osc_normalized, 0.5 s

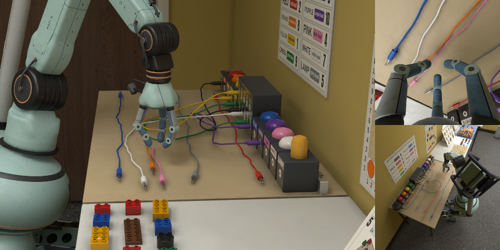R 193 -359 802, 0 1 -100, 99 -10 0, 31, tips 0 -23 147, 20 12 146, -20 12 147. Base. Camera -371 -1710 1292, 41 86 -29, 90 -43 1

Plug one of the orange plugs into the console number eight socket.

[-0.158, -0.132, -0.033, 0.010, 0.043, -0.180, 0.57, 0.000, 0.000, 0.000, 0.000, 0.000, 0.000, 0.000, 0.000, 0.000, 0.000, 0.000, 0.000]
